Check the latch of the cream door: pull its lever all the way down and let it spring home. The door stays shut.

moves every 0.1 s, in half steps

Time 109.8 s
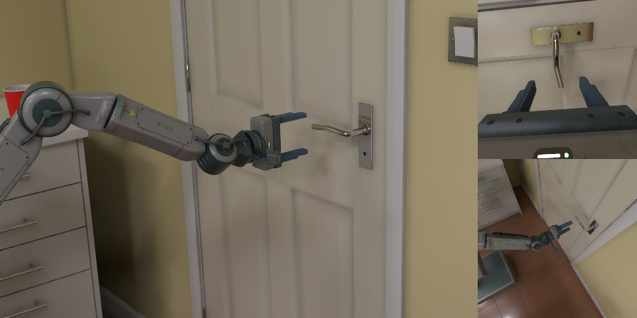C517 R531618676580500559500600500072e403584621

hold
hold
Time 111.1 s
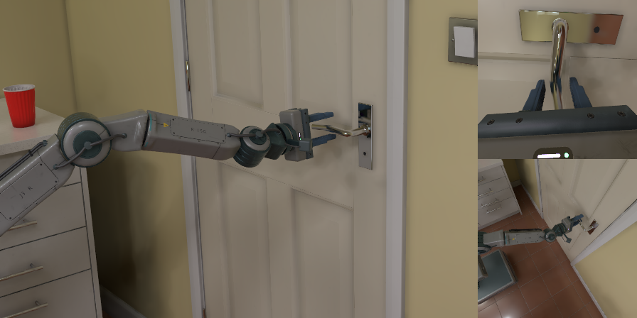C517 R548619691580500560508599490040e418603628

hold
R500500500500500500460
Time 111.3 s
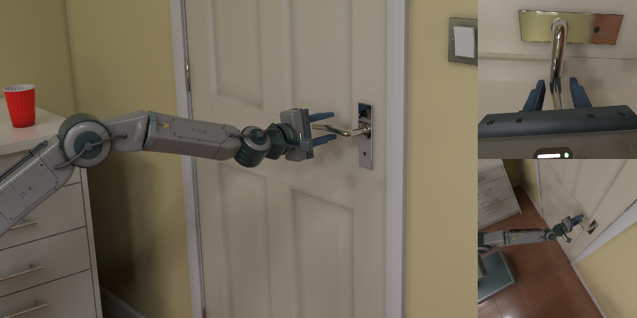C517 R548619691580500560508599490040e419603628

hold
hold
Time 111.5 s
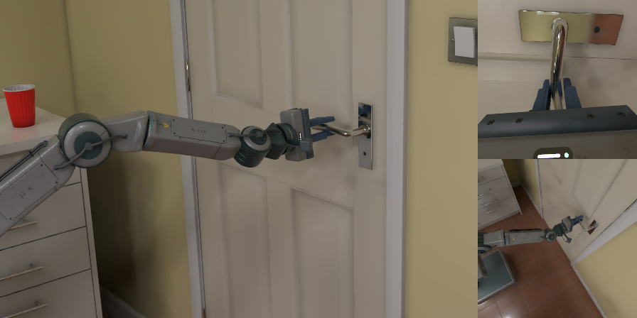C517 R548619691580500560508599490016e419603628

hold
hold
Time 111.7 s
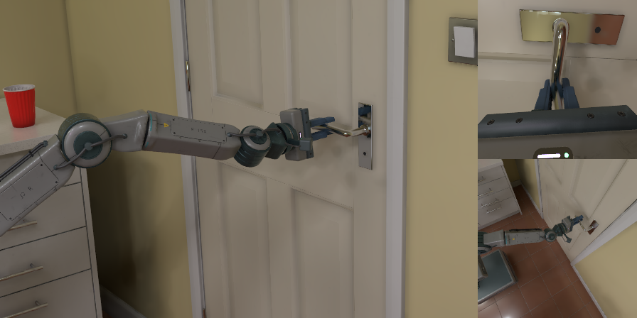C517 R548619691580500560509599489016e419603628

R500506500495500498500
R500510500488500492500
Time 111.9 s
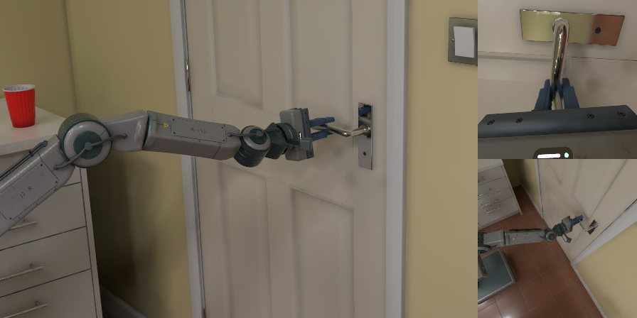C517 R548619691580500560510599488016e419603628

R502520499479500484500
R504528499471500479500
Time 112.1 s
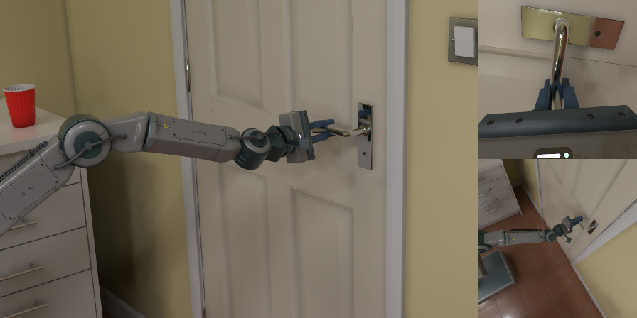C517 R548621691580499560516597480016e419604629

R505534496465500477500
R506534493465502475500e500512523
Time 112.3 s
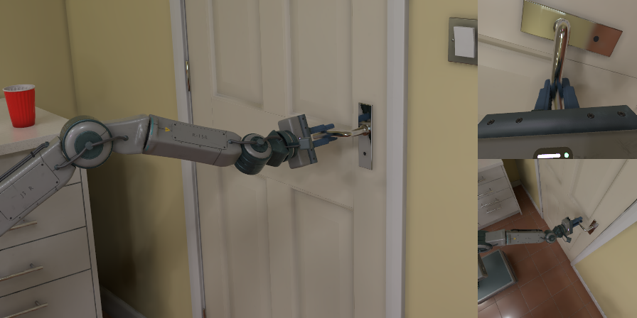C517 R548624691580500560524592470016e419604631

R508534493465502475500e502516523
R509534490465502475500e503516518
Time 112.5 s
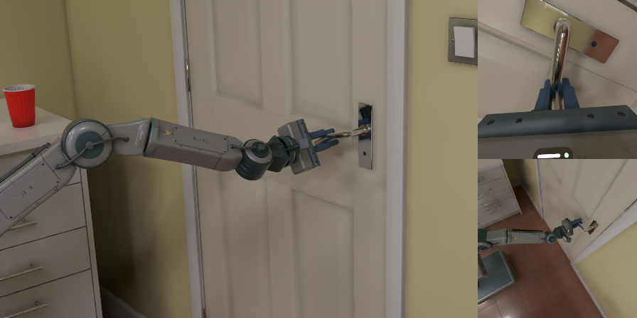C517 R549627690580499560532586460016e419606633

R511534489465502475500e506518515
R512532487465502475500e507518512
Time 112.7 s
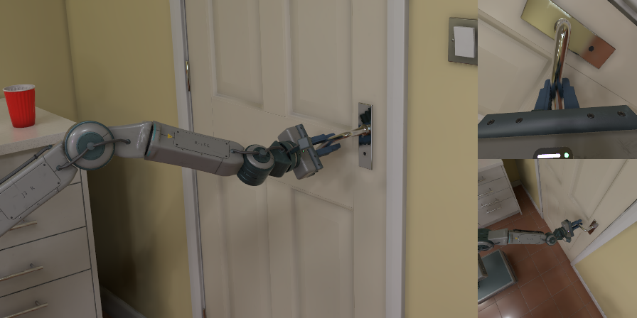C517 R549629689580499560539578450016e419607634

R514530486466502479500e506518510
R514528486469502480500
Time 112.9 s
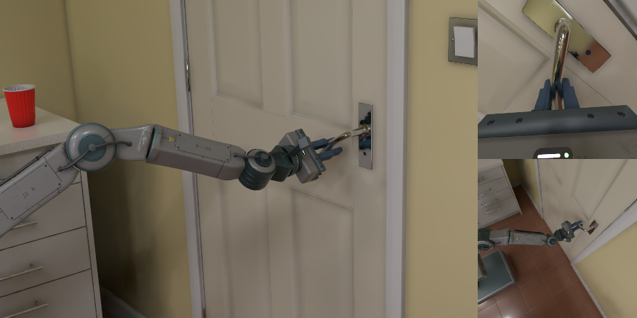C517 R550631688580499561544570443016e420609635

R512524487474502482500
R512520487477502485500
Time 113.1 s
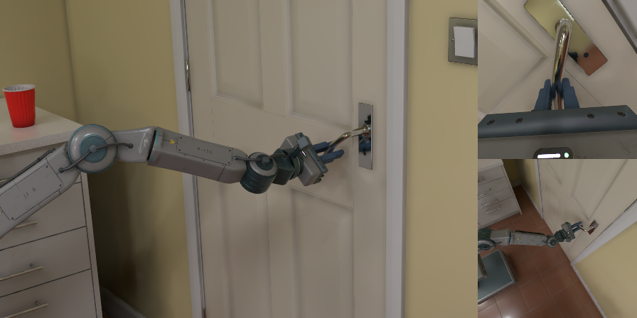C517 R551632688579499561548563439017e420610636

R511516489484502491500
R511518489487502494500
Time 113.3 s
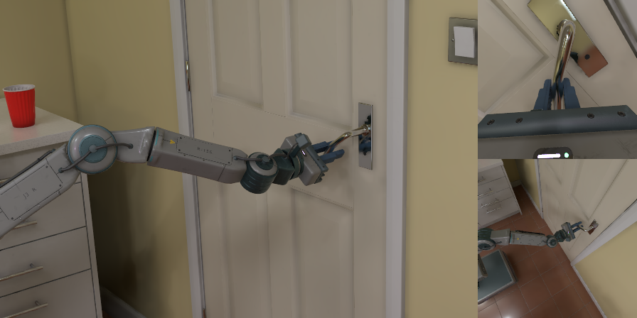C517 R551632688579499561549560437017e420611636

R511518489490502495500
R511520489
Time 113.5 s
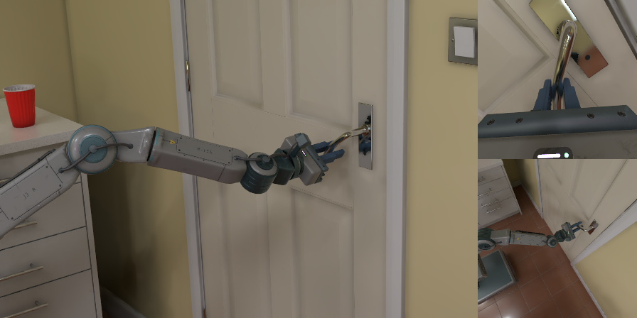C517 R551632688579499561550559436018e420611636

hold
R512520487
R511518489496502500540
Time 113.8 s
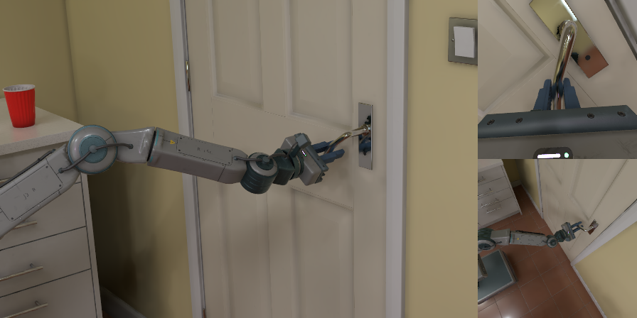C517 R551632688579499561550558436018e421611636

R509512495505502509540
R505502502517502517540
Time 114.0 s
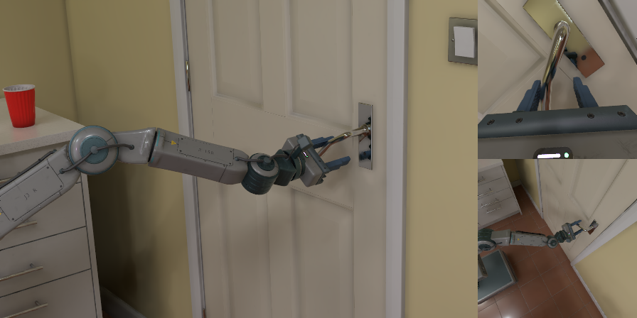C517 R552632687580500560547563438060e421611636

R497488514526500522540
R496486519528500523540
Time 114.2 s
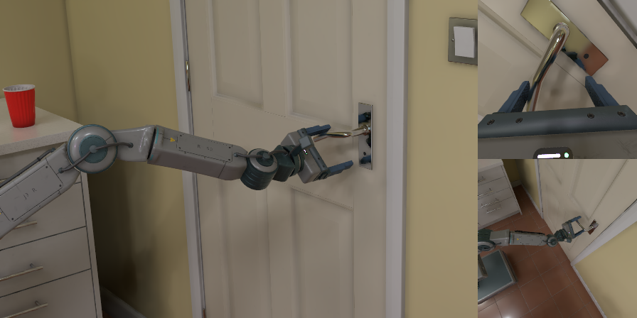C517 R551630688580500560541573445102e421610634

R494486519530500523519
R492482518530500523500
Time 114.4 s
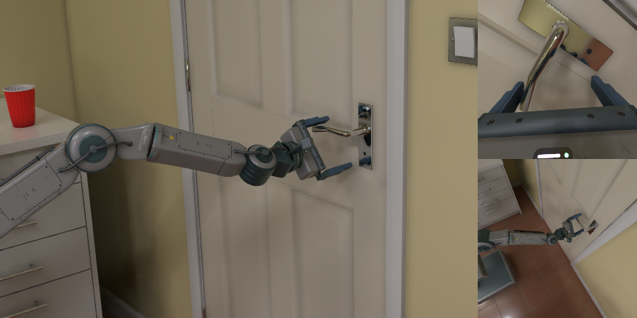C517 R550628690580499560535582454110e420609634

R490480512528500522500
R484478502525500520500
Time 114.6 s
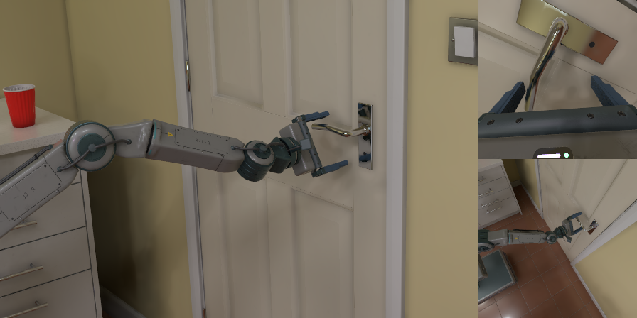C517 R549627691580500560528588462110e420607633

R465480481521500516500
R447484462515500511500e456434485
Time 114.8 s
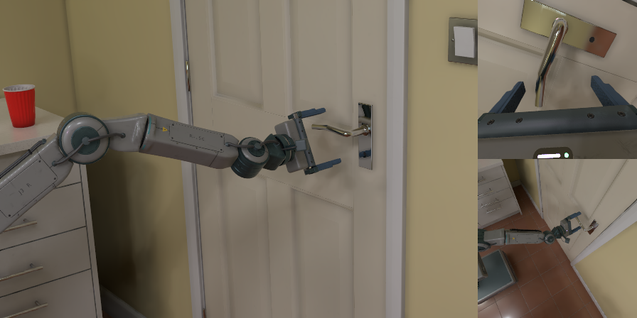C517 R545625689580500560523592469110e417603631

R428492446e442424483
R420498436
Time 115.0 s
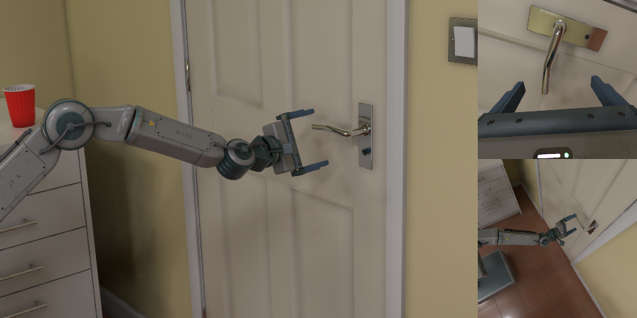C517 R537624683580500560522593471110e411595630

R424500437
R438500451
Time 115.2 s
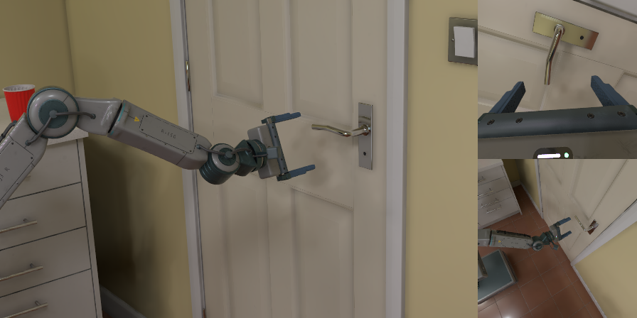C517 R529624677580500560522593471110e405588627

R462500474
hold
